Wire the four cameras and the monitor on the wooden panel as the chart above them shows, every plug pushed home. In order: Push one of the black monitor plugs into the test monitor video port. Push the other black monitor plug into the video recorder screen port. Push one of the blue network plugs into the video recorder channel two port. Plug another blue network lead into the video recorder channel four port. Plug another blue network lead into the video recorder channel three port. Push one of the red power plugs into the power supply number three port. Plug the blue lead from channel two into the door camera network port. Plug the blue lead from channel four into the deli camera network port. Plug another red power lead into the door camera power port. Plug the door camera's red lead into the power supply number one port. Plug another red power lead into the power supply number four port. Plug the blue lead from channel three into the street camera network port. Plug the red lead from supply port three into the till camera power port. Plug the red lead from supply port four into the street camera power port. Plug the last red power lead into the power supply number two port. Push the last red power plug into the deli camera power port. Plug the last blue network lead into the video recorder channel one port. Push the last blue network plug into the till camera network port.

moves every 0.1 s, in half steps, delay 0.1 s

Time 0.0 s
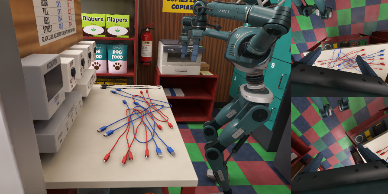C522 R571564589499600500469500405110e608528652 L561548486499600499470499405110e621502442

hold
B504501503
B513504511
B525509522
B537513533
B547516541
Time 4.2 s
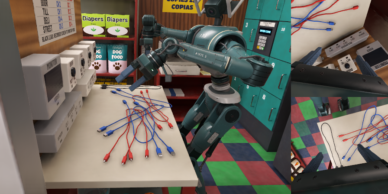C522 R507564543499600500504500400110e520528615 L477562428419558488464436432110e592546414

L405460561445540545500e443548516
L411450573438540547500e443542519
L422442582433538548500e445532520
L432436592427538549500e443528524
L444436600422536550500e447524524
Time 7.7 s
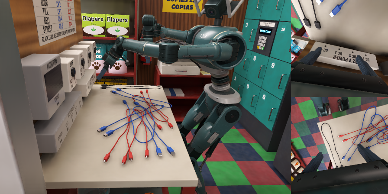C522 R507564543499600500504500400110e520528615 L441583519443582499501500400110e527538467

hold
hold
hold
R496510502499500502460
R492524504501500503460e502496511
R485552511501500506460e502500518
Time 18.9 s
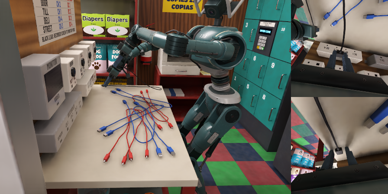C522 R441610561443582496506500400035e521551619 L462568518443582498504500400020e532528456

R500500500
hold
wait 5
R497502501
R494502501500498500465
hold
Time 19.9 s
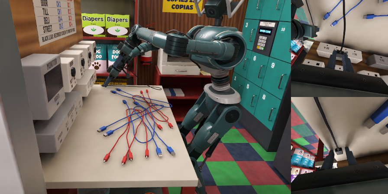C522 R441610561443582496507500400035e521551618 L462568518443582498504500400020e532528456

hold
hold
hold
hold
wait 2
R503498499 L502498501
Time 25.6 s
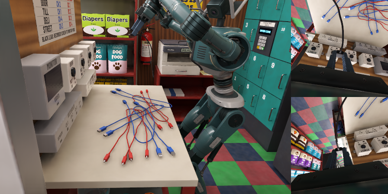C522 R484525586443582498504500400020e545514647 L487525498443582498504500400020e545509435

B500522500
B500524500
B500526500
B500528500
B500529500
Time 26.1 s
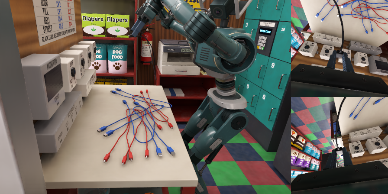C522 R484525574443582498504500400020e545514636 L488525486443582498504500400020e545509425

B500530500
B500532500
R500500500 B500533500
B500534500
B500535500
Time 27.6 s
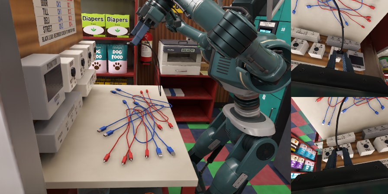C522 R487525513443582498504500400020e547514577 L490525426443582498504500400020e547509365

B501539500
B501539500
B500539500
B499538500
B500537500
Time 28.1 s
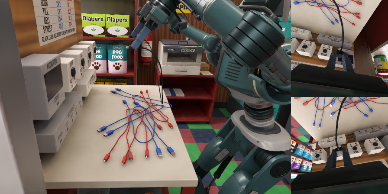C522 R488525490443582498504500400020e548514551 L491525402443582498504500400020e548509339

B500537500
B500536500
B500535500
B500533500
B500532500
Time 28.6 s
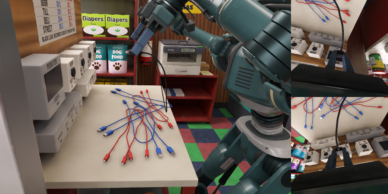C522 R488525472443582498504500400020e549514535 L492525384443582498504500400020e549509323

B500531500
B500530500
B500528500
B500527500
B500525500
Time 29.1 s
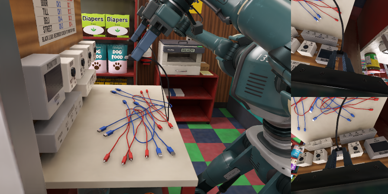C522 R489525455443582498504500400020e550514518 L492525368443582498504500400020e549509306

B500523500
B500521500
B500520500
B500518500
B500516500
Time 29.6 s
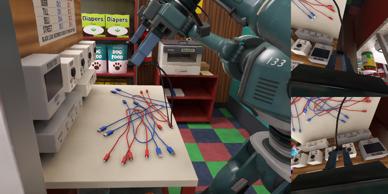C522 R489525443443582498504500400020e550514505 L493525356443582498504500400020e550509294

B500513500
B500511500
B500509500
B500508500
B500506501
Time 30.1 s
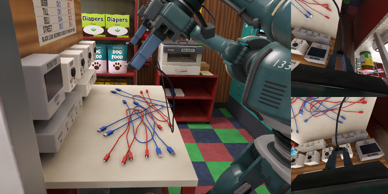C522 R490525436443582498504500400020e550514497 L493525349443582498504500400020e550509286

hold
hold
hold
R498502492 L498500492
R495506475 L495502479
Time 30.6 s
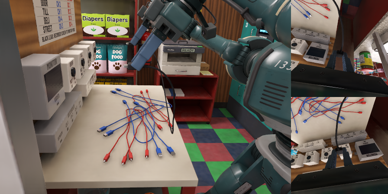C522 R490525435443582498504500400020e550514496 L493525348443582498504500400020e550509285

R486512447 L491504457
R478518422 L485504434
R473522401 L480506416
R472526393 L480508409
R469536401 L477510414
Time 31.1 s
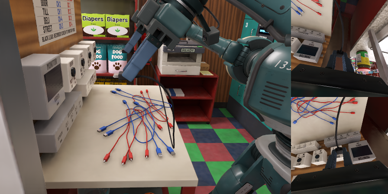C522 R484529416443582498504501400020e541512485 L489526331443582498504500400020e556513277

R464548415 L474512424
R454566432 L473520447
R449580448 L468530468
R446590458 L465534481
R444596464 L465536488
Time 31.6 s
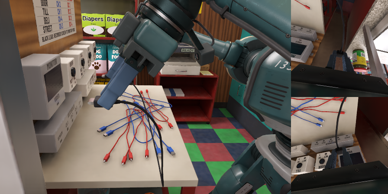C522 R472546396443582498504501400020e531517466 L482532316443582498504500400020e561520270

R447592471 L465538491
R449586479 L465538491
R450584488 L465538491
R453580494 L465536491
R456572497499500502500 L468534493
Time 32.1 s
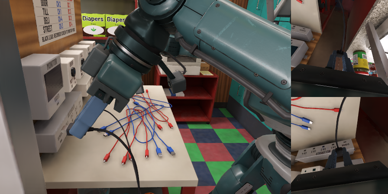C522 R458571389443582498504500400020e526529456 L472543313443582498504500400020e558524271

R462560498 L473528494
R473542501 L480520494
R487522501 L489510498
R496508502
R499502502 L500500500
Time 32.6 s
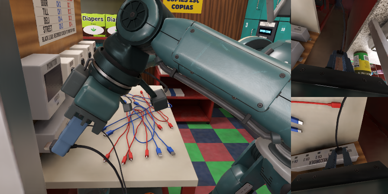C522 R451582389443582498504500400020e525536451 L466548311443582498504500400020e556527272

hold
hold
hold
hold
hold
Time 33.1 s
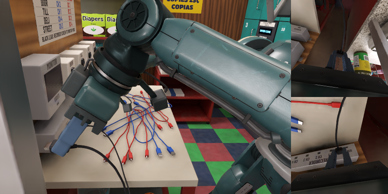C522 R450583389443582498504500400020e525537451 L466548311443582498504500400020e556527272

hold
hold
hold
hold
hold
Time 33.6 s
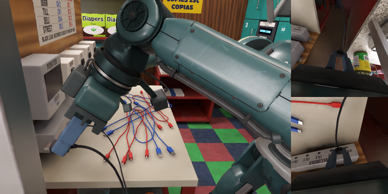C522 R450583389443582498504500400020e525537451 L466548311443582498504500400020e556527272

hold
hold
R496512492
R492526483
R487540474
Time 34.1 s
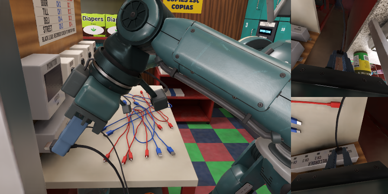C522 R450584388443582498504500400020e525537451 L466548311443582497504500400020e556527272

R482544470500502500500
R477534477
R474516489
R475504497
R481500499
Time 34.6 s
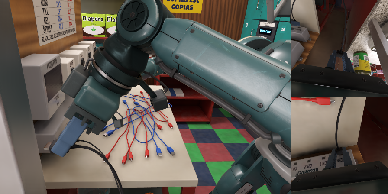C522 R443593382443582498503500400020e525542438 L466548311443582497504500400020e556527272

R487500498
R491500499
R492500502
hold
hold
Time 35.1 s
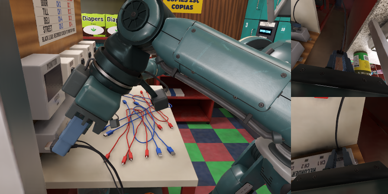C522 R442592382444583498503500400020e525542436 L467548311443582498504500400020e556527272

R489500502
R483500500
R480500501
R479502502
R483502503
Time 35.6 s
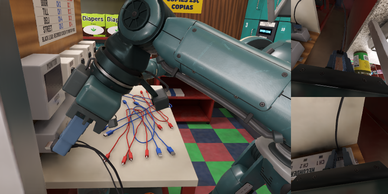C522 R440592382444583498503500400020e526543434 L467548311443582498504500400020e556527272

R486502503499500504500
hold
hold
R493500503
R502500504
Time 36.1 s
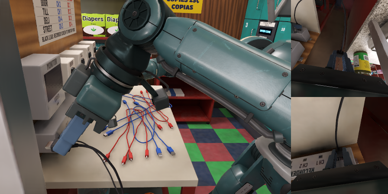C522 R440592382444583498503500400020e526543434 L467548311443582498504500400020e556527272

R503500502
R503500502
hold
hold
R500500500500500500500
hold
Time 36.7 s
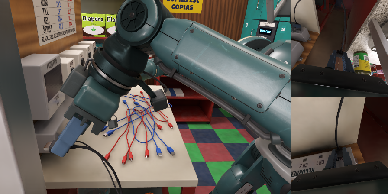C522 R440593382442582498503500400020e525543436 L466548311443582498504500400020e556527272

hold
hold
R502500501500500500515
hold
hold
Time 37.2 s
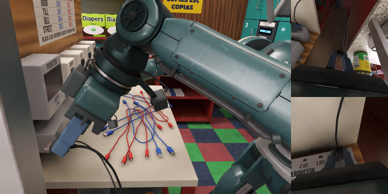C522 R440593382442582498503500400033e525543436 L466548311443582498504500400020e556527272

hold
R502498501 L501504503
R507494500 L499510509
R514488505501502498500 L500522522
R524480511 L498542545
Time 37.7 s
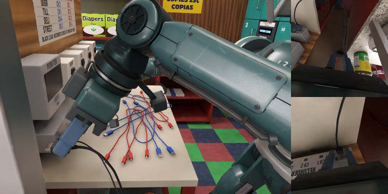C522 R441592382442582498503500400035e525542437 L466550313443582498504500400020e556527272

R532472524500504500500 L496560565
R538468550500510500500 L494574579
R542470577501514498495 L494578583
R543472593501516498500 L494582586
R540478598498518499500 L491572581502500501500
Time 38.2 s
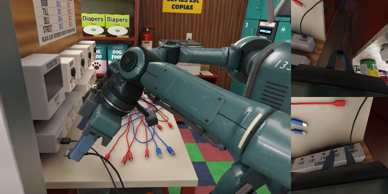C522 R451584395442582503495500400030e525537453 L465569332443582497504499400020e549533279

R538482594498518499500 L482556572
R534482589501516498500 L472528566
R533484586501516498500 L470486564
R533486586501516498500 L476448566
R533486583500516500500 L483424571500502500500
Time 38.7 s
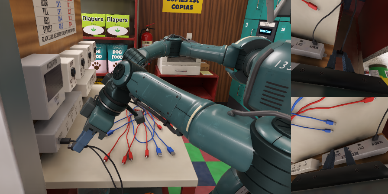C522 R462579420444582512479500402030e531533476 L459575352443582498504500400020e538537293

R534484581500516500500 L488418574
R535484583501516498500 L488418577
R534486581501514498500 L485430575
R531488572500514500500 L478452567
R524490557500512500500 L477474555
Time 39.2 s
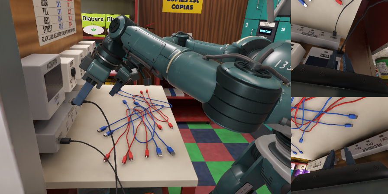C522 R472574444446582520464500407030e544531495 L454554374443582498504500400020e531524318

R516494537501508498500 L482488534
R509498518 L490496515
hold
hold
hold
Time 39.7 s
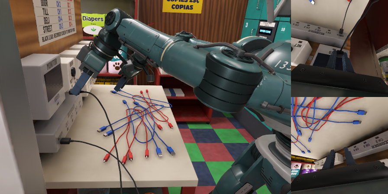C522 R474574450447582522461500408030e547531498 L451552379442582498503500400020e531523324

hold
L500500500
hold
hold
hold
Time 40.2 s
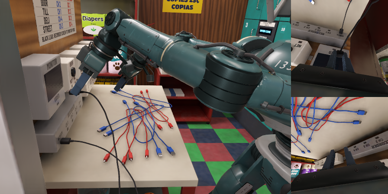C522 R474574450447582522461500408030e547531498 L451552379442582498503500400020e531523324

hold
L494514508
L487530515500498500500
R499500502 L481544521498498499500
L477550526497498501500
L473540518
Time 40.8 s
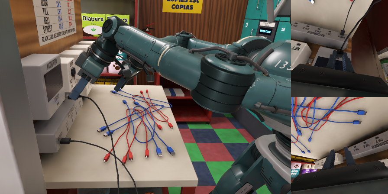C522 R474574450447582522461500408030e547531498 L449558382443582497504500400020e530526329

L470520508
L473506501
L478500500
L486498500
L488498499
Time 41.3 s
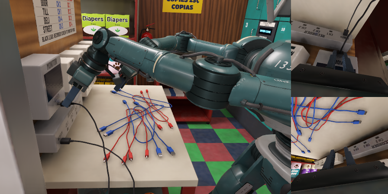C522 R474573450447582522461500408030e547531498 L442564384443582496505498400020e530529339

L490498500
hold
hold
L484498501
L480500501
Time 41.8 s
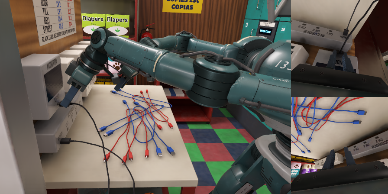C522 R474573450447582522461500408030e547531498 L441564384444583496505498400020e531529340

L480500501
L480500501
hold
hold
L483500500
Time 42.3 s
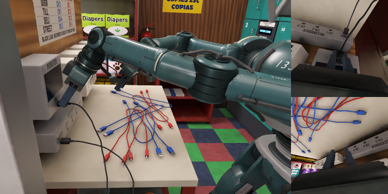C522 R475573450447582522461500408030e547531498 L440564384444583495505498400020e531529344

hold
hold
L492500502
L502498501
L503498502
L503498502
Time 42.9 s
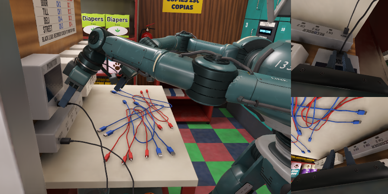C522 R474573450447582522461500408030e547531498 L440564384443582496505498400020e531529341

hold
hold
L503498502501500498515
hold
hold
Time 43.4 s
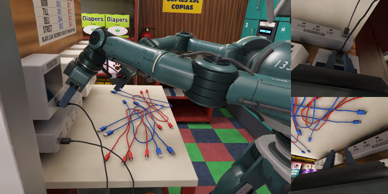C522 R474573450447582522461500408030e547531498 L440564384443582496505499400034e531529341

hold
hold
R500498500 L503496499
R500494500 L510490500
R500486500 L523480499500498500500
R500478500 L537468496500496500500
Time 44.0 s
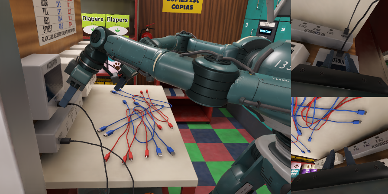C522 R474573450447582522461500408030e547531498 L442562384443582496505499400035e530527338

R500468500 L549460492500486500500
R500460500 L556456485500476500494
R500452500 L546468478500460500500
R500450500 L529482472501446498500
R498454499 L518494471501438498500
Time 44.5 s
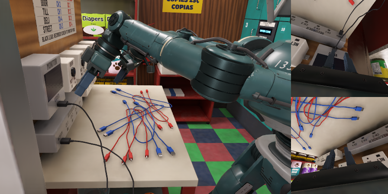C522 R474562450447582522461500408030e547526497 L454552380445582483529500404029e531521333

R499458502 L516500470499434497500
R500464500 L520506475498436499500
R500474500 L524508483500446500500
R498486499 L521508488500462500500
R498492499 L513508492500480500500
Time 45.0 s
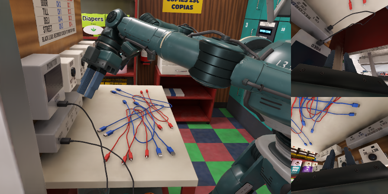C522 R474552450447582522461500408030e547523496 L460553373462582457576500435029e533520346

L507506497500492500500
hold
hold
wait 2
B500499500
B500495500
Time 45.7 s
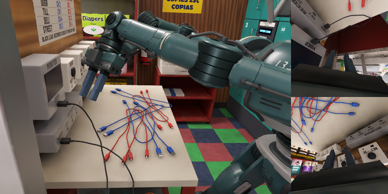C522 R474552450447582522461500408030e547523496 L461554373465582455580500439029e533521346

B500490500
B500485500
B500481500
B500476501
B500473501
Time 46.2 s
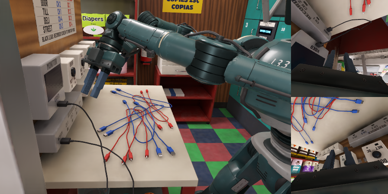C522 R474552457447582522461500408030e546523505 L461554380465582455579500439029e533521355

B500470500
B500467500
B500465500
B500464500
B500464500
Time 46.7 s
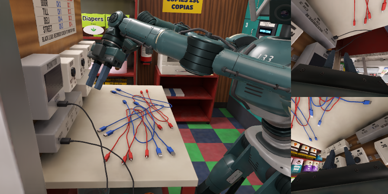C522 R473552475447582522461500408030e546523524 L460554398465582455580500439029e532521373

B500464501
B500466501
B500468500
B500470500
B500473500
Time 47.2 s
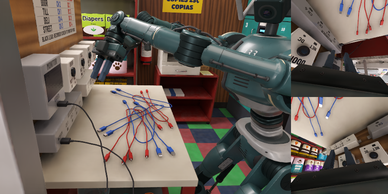C522 R472552492447582522461500408030e545523539 L459554415465582455580500439029e531521388

B500477500
B500481500
B500486501
B500491501
B500496500
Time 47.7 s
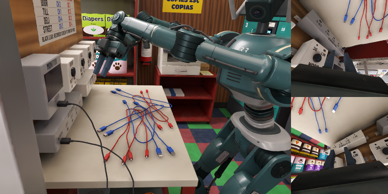C522 R471552505447582522462500408030e544523552 L459554428465582454580500440029e531521401

hold
hold
L500506500
L500518500
L500538500
